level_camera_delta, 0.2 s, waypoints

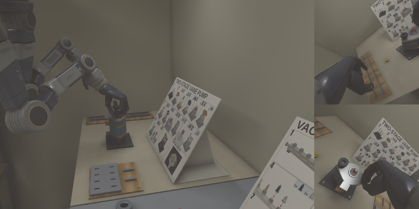R -169 320 988, 0 100 0, 97 0 25, 10, tips 12 34 123, 24 60 124, 6 57 123, -10 40 61, -21 40 55. L -328 255 1262, 1 100 0, -97 1 -23, 28, tips 15 -17 124, 15 -76 125, 7 -43 74, -10 -40 66, -21 -39 60. Base. Camera 1308, -1 27 96, 100 2 0

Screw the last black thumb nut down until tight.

R501496501500521500490t507528488i497484494m499490496r500501498l500499499 L500500500500500500501t500500500i500500500m500499499r500500499l500500500 B500500500
